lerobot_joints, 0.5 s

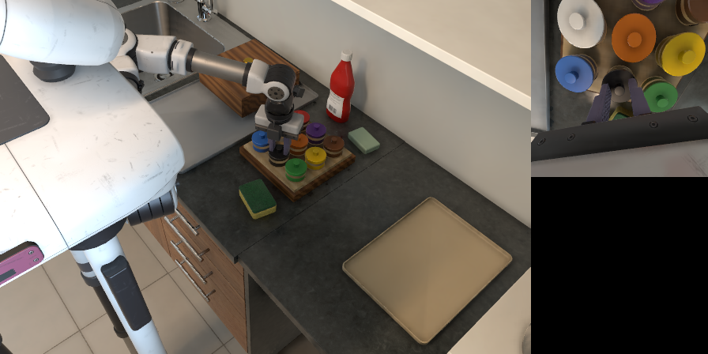R joints -73 102 91 126 87 81 98, 642 78 81, 8 5 -100, 49 -87 0, 28. Torso joints 636. Base. Camera 52 -574 951, 43 51 -75, 77 -63 1
{"j1.pos": -73.1, "j2.pos": 101.7, "j3.pos": 91.4, "j4.pos": 125.9, "j5.pos": 86.7, "j6.pos": 81.3, "j7.pos": 97.8, "grip.pos": 26, "t1.pos": 635.6, "forward.pos": 0.0, "left.pos": 0.0, "turn_left.pos": 0.0}

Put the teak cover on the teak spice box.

{"j1.pos": -74.1, "j2.pos": 102.5, "j3.pos": 89.7, "j4.pos": 124.2, "j5.pos": 84.8, "j6.pos": 82.3, "j7.pos": 99.7, "grip.pos": 31, "t1.pos": 635.6, "forward.pos": 0.0, "left.pos": 0.0, "turn_left.pos": 0.0}
